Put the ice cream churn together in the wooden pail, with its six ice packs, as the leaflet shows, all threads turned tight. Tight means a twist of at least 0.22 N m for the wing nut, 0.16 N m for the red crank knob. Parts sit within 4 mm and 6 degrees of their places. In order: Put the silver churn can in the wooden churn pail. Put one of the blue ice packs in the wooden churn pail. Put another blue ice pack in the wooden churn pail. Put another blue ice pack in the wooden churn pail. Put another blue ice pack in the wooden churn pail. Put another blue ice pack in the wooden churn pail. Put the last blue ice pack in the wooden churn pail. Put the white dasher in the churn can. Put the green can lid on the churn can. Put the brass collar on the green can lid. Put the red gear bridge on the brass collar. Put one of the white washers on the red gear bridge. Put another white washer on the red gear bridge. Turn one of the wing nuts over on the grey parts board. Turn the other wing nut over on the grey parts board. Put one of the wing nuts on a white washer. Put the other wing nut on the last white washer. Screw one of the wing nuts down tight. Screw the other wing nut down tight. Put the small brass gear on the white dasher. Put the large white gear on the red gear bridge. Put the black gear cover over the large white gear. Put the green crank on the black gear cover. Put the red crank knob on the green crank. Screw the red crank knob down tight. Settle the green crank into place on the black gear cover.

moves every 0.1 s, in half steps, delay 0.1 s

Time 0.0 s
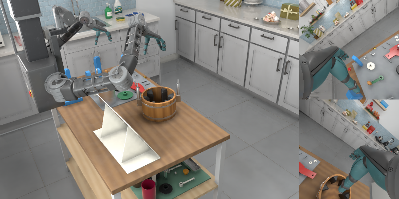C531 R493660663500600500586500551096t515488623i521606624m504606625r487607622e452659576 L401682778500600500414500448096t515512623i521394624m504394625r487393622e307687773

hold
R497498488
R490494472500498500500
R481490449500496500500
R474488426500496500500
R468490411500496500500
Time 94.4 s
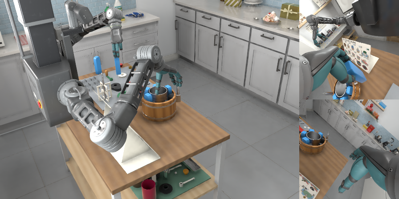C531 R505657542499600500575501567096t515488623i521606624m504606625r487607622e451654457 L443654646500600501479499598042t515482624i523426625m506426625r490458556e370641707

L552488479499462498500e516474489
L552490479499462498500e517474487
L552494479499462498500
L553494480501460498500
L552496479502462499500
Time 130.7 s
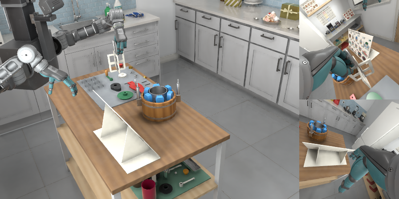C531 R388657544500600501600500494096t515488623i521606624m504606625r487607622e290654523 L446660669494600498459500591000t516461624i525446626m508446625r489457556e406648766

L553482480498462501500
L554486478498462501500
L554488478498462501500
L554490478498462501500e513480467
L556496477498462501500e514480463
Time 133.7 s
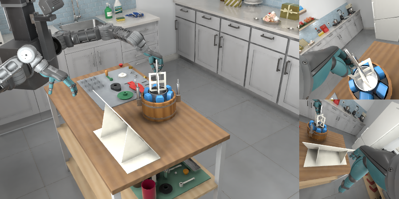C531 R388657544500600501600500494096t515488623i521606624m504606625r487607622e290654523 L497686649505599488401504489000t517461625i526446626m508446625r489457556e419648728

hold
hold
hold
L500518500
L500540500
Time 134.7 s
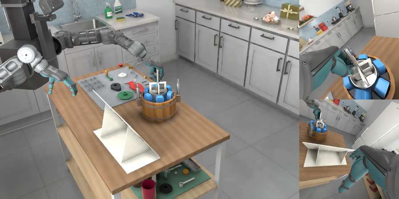C531 R388657545500600501600500494096t515488623i521606624m504606625r487607622e289653523 L497704649503600492401503489000t517461625i526446626m508446625r489457556e419655726

L499558498514500504500e502518470
L501550498511500503500
L502542499507500502500
L500530500504500501500
L501520502
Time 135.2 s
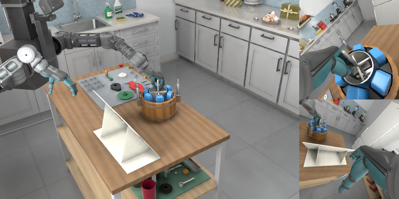C531 R388657544500600501600500494096t515488623i521606624m504606625r487607622e289654523 L497718649500600502401500489000t517461625i526446626m508446625r489457556e419660720

L500510500
hold
hold
L500504500t502486495i497507497m498506497
Lt501500500i500501500m500501500
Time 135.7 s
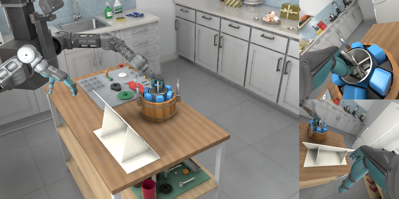C531 R388657544500600501600500494096t515488623i521606624m504606625r487607622e289654523 L497720649501600502401501490000t517462625i525446626m508446625r489457556e419661720

Lt500502500i500498500m500498500
L501502502t500504500i501496500m501496500
Lt500505499i500491499m500493499r500501502
Lt499505499i499493499m500492499r501502506
Lt499502500i498497500r501503507
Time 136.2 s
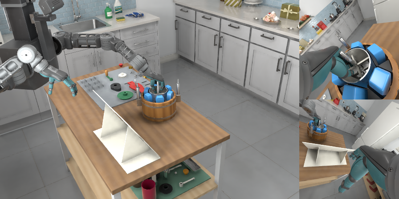C531 R388657544500600501600501494096t515488623i521606624m504606625r487607622e289654523 L497720649501600503401501490012t516468624i525439625m508442624r489458558e419661720

Lt499500500m499494501r501502506
Lr500501504
Lm498495502r500500503
L505500503t500499500m498495502
L504500501m498495502
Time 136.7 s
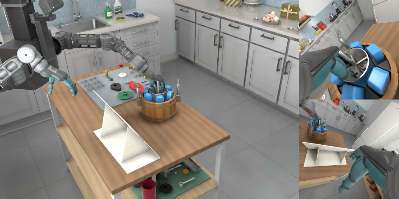C531 R388657544500600501600501494096t515488623i521606624m504606625r487607622e289654523 L496720648501600503400501490013t515468624i524439626m506439625r490460566e419661720

L505498503501498502500
hold
L506500505
hold
hold
L502478501t499512500i500488500m499483501
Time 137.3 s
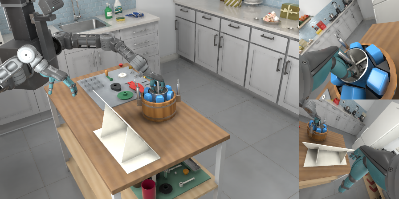C531 R388657544500600501600501494096t515488623i521606624m504606625r487607622e289654523 L497720648500600503401500490013t516467624i524439626m505439625r490460566e419661719

L499452498500500500500t499517500i500484500m499475500
L501422498t500515500m500476499
L501402502m500482498e499454504
L488400510500504500500m501500500e498446521
L473416520500510500500t500501500m501508501
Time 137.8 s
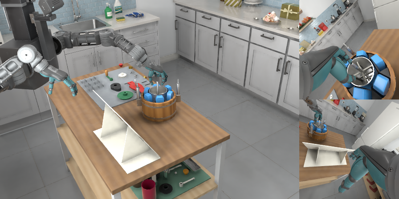C531 R388657544500600501600500494096t515488623i521606624m504606625r487607622e289654523 L496699648501600502400501491051t515483624i524423626m505412624r490460566e419651721

L451450546501518502500m501510501
L429480562501528502500m501507500
L417504572499532502500
L417514572499534502500e466508627
L422520569499536502500e458506614
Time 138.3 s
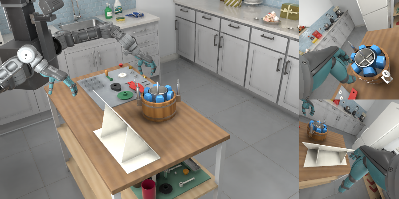C531 R388657545500600501600500494096t515488623i521606624m504606625r487607622e289654523 L477694664501600502401501516046t515484624i524423626m507423625r490460566e414650751

L425524564501538502500
L428530561501538502500
L433534557499538502500
L439542555499538502500
L440548553499538502500
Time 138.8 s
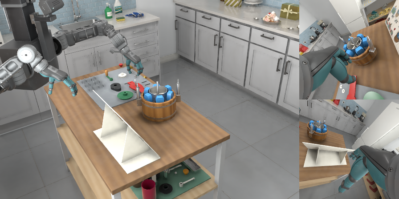C531 R388657545500600501600500494096t515488623i521606624m504606625r487607622e290654523 L458702680501600501413500549046t515484624i524423626m507423625r490460566e400655776

L442556550499538502500
L443564548498538501500
L450578544500536500500e446514545
L457588538501534502500
L469596528499532502500
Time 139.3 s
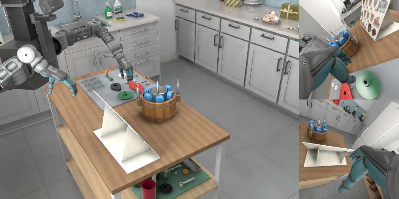C531 R388657545500600501600500494096t515488623i521606624m504606625r487607622e289654523 L444722693501600501435500576046t515484624i524423626m507423625r490460566e385660789

L480598518498528501500
L491580511500520500500
L497556503500512500500
L498528501500506500500
L500508500
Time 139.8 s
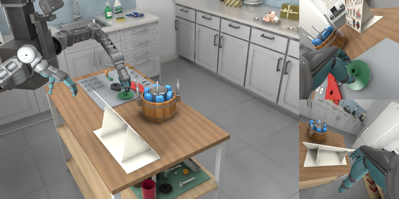C531 R388657544500600501600500494096t515488623i521606624m504606625r487607622e289654523 L441740695501600500449500586046t515484624i524423626m507423625r490460566e384665790

hold
hold
L500512500
L502526499
L502528499
L500524500
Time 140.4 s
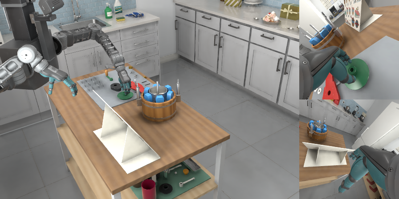C531 R388657545500600501600500494096t515488623i521606624m504606625r487607622e289654523 L441744695501600500449500586046t515484624i524423626m507423625r490460566e385666789

L498514501
hold
L500502500
hold
L500500500t500495500i500506500m500505500
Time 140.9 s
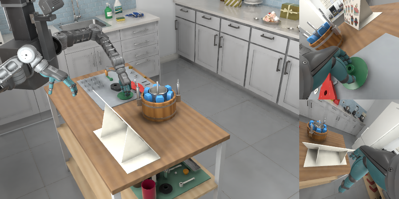C531 R388657545500600501600500494096t515488623i521606624m504606625r487607622e289654523 L441746695501600500449500586046t515484624i524423626m507423625r490460566e385667788

hold
Li500506500m500505500
Lt500496500i500507500m500505500
Lt500496500i500507500m500505500
Lt500496500i500507500m500505500
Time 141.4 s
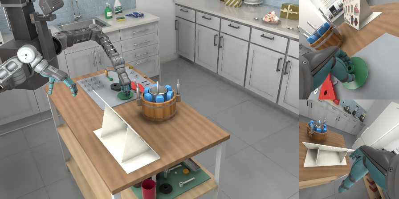C531 R388657545500600501600500494096t515488623i521606624m504606625r487607622e289654523 L441746695501600500449500586032t515478625i524432626m507430625r490460566e385667789

Lt500495500m500505500
Lt500499500i500501499m500505500
Lm500505500
Lt500494499i499506499m500502499
Lt501485497i499509498m499504498r500500498
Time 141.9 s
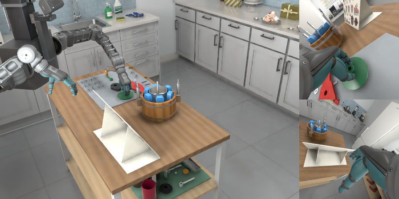C531 R388657544500600501600500494096t515488623i521606624m504606625r487607622e289654523 L441746695501600500449500586027t515477625i524435625m507436626r490460566e385667789

Lt501481495i499511498m499506497r500500497
hold
Lt502482495i498511497m500507497r500500497
Lr500500497
hold
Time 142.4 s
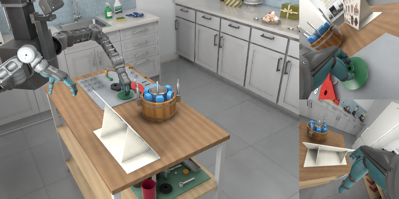C531 R388657545500600501600500494096t515488623i521606624m504606625r487607622e289654523 L441746695501600500449500586023t515474624i524436626m506436625r490460562e385667789

Lr500500497
L500496500
L500478500r500499497
L502456499
L507426496500498500500
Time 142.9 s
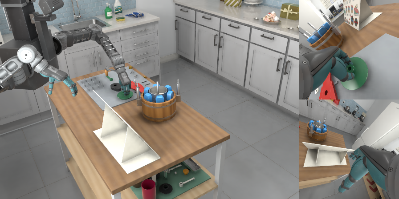C531 R388657544500600501600500494096t515488623i521606624m504606625r487607622e289654523 L441743695501600500449500586023t515474624i524436626m506436625r490459558e384666789

L512404490t503481495i498512496r500499499e499468504
L518398484500498500500t503479494i498513496m500508497e509468495
L526400476500498500500t503477493i498514495m500509496r500499499
L534406467r499499499
L541410461500498500500
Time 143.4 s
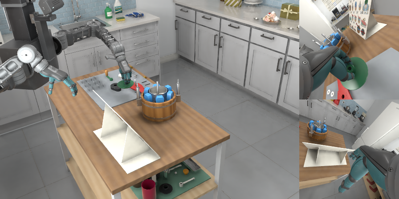C531 R388657545500600501600500494096t515488623i521606624m504606625r487607622e289654523 L446718691501600500448500585023t515474624i525436626m507436625r490458556e388659787

L549418454500496500500
L556428448500496500500
L562436440
L567444437500496500500e558474429
L570452434e555474424
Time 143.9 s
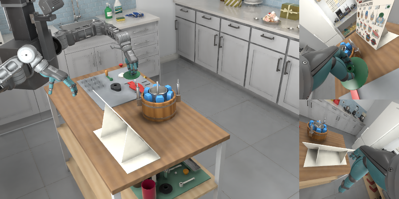C531 R388657545500600501600501494096t515488623i521606624m504606625r487607622e289654523 L459699679500600500446500584023t515474624i525437626m507436625r489457556e399655776

L572460433499496498500e551482418
L574468431e544486416
L575472428499498498500e540486409
L577480428499498498500e537490400
L577488428499496498500
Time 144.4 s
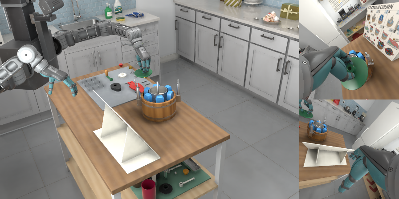C531 R388657545500600501600500494096t515488623i521606624m504606625r487607622e290654523 L481688658500600500443500582023t515474624i525437626m507436625r489457556e415649747

L574498433
L566506439499498498500
L544518458
L523526479
L511520495t504477493i497514496m499508497
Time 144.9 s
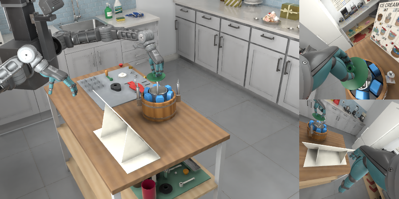C531 R388657544500600501600501494096t515488623i521606624m504606625r487607622e290654523 L497689643500600500442500581023t515474624i525437626m507436625r489457556e419651724

hold
hold
L501500502
hold
hold
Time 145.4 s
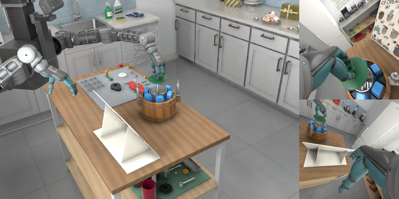C531 R388657545500600501600500494096t515488623i521606624m504606625r487607622e290654523 L498691643501600500441500581023t516474624i524436626m506436625r489457556e419652724

L501502502493500506500
L502504506488500510500
L504510505492500507500
L502512501
L499516498
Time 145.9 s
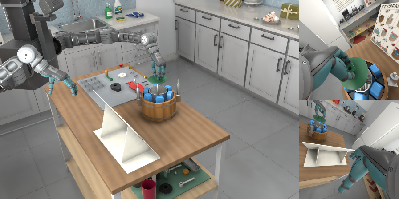C531 R388657545500600501600500494096t515488623i521606624m504606625r487607622e290654523 L498692643496600494441502581023t516474624i524436626m506437625r489457556e419654724

L498518499
L500518500
L500514500
hold
hold
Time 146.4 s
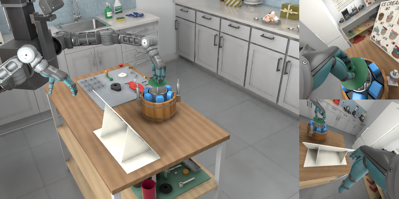C531 R388657544500600501600500494096t515488623i521606624m504606625r487607622e290654523 L498697643496600494442502581023t516474624i524436626m506437625r489457556e419656725

hold
L502514501
L502528501e501506498
L500542500t501477493i497515495
L501544502
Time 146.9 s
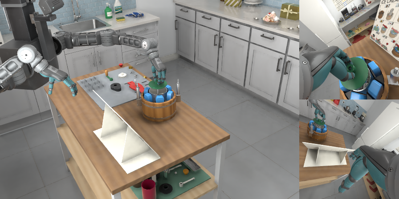C531 R388657545500600501600500494096t515488623i521606624m504606625r487607622e290654523 L498701643496600494441502581023t516474624i524436626m506437625r489457556e419657725

L501540502
L502528501
L502520501
L500514500
L500508500
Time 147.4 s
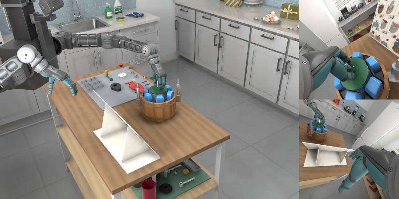C531 R388657545500600501600500494096t515488623i521606624m504606625r487607622e289654523 L498710643496600494442502581023t515474624i524436626m506437625r489457556e419662725

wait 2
L500502500t502483495i498512496m500506498
Lt500494499i499504499m500502500
Lt500501500i500499500m500499500
Lt500503500i500497500m500497500
Lt500505500i500495500m500495500
Lt500508500i500489499m500490500r500502504
L500500500i500492499m500492500r501503506
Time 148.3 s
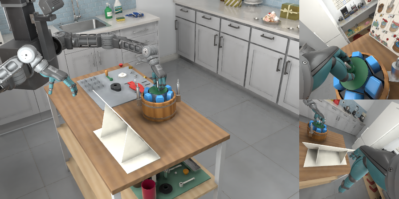C531 R388657544500600501600500494096t515488623i521606624m504606625r487607622e289654523 L498710643496600494442502581031t515478624i524432626m506432625r489457556e419662725

Lt500506499i500496499m500495500r501502508
Lt500504500
Lt500501500r500500504
Lt500497500
Lt500495500
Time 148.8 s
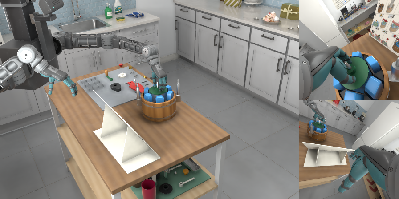C531 R388657544500600501600500494096t515488623i521606624m504606625r487607622e289654523 L498710643496600494442502581044t515485624i524426625m506426625r490460565e419662725

Lr500500501
hold
hold
L500490500
L500478500
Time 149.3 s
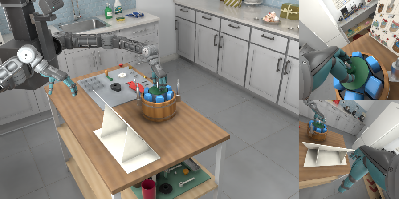C531 R388657544500600501600500494096t515488623i521606624m504606625r487607622e289654523 L498710643496600494442502581039t515480624i524426625m506426625r490460566e419662725

L500474500
L500478500
L502486499
hold
L500500500
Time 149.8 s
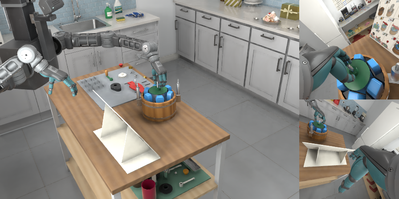C531 R388657544500600501600500494096t515488623i521606624m504606625r487607622e289654523 L498705643496600494442502581039t515480624i524426625m506426625r490460566e419660725

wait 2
Lt500504501i499496501m500504498
Lt500513502i497485502m499519487
Lt500524501i495478501m499527471
Lt500527498i494475498m500523460
Lt500520497i494483497m501513467
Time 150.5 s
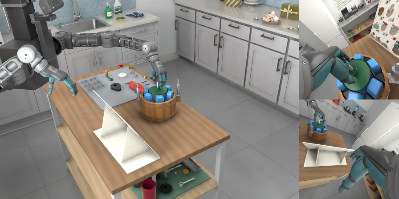C531 R388657545500600501600500494096t515488623i521606624m504606625r487607622e289654523 L498705643496600494442502581054t515498626i520407627m505449604r490460566e419660725

Li496491497m501504482
Lm501502493
Lm500500495
Lm500500496
hold
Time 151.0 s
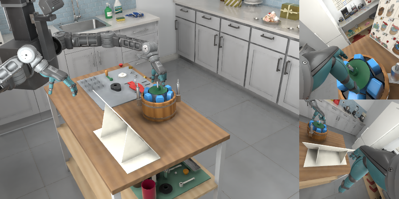C531 R388657545500600501600500494096t515488623i521606624m504606625r487607622e289654523 L498705643496600494442502581072t515512623i515395624m506457576r490460566e419660725

hold
hold
L499478498t500485502i500515502
L499456502t500483500i500518498
Re501500502 L495446526501500502500t500485498i500516496e500470527
L490454557t500490492i500513484e497474555
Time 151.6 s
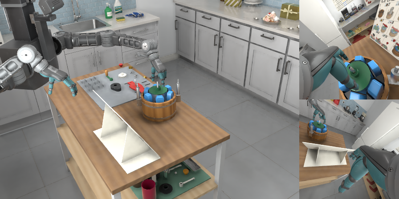C531 R388657544500600501600500494096t515488623i521606624m504606625r487607622e289654523 L498699644496600494442502581049t515498624i515411624m506457575r490460566e419656727

L485474586499500502500t501489485i501511485e491490584
L482496601497502503500t501490486i501510489e483504599
L479510606497502505500t501490489i501503496
L479512606499502504500t500496495i500503499
L479514606499502504500t500497498i500500499
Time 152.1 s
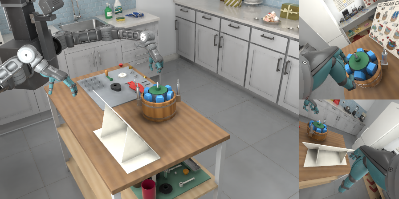C531 R388657545500600501600500494096t515488623i521606624m504606625r487607622e289654523 L493695669494600493442502581027t516482607i516425608m506457575r490460566e414657752

L479516608497502505500t500496499i500503499m500500499r500500499
L479518606498504507500t500498500i500501500r500499500e462508571
L481522606t500497500i500504500m500500499r500500499e462506563
L482522603499502504500t500501501i500500501r500500501e459508560
L480526604498502507500t500498500i500503500r500500499
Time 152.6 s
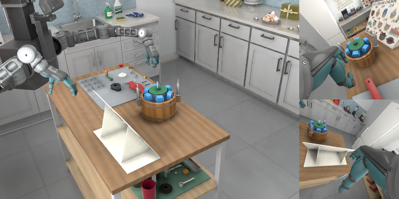C531 R388657545500600501600500494096t515488623i521606624m504606625r487607622e290654523 L487700698490599492444501583021t516479606i517428607m506457574r490460566e403660771

L480530604498504507500t501501500i500498500m500500501r500500501
L482532603497502505500t500501500
L482536601497502505500
L482540601497502505500t500501500
L481544599499502504500
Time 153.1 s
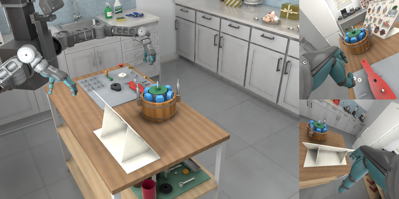C531 R388657545500600501600500494096t515488623i521606624m504606625r487607622e290654523 L481709726485598489446501584023t516479606i517426607m506457575r490460566e393664783

L482548595499502504500e475506522
L483554590499504504500e484502515
L484562588499502504500e486510510
L486570581499502504500
L486578573499502504500
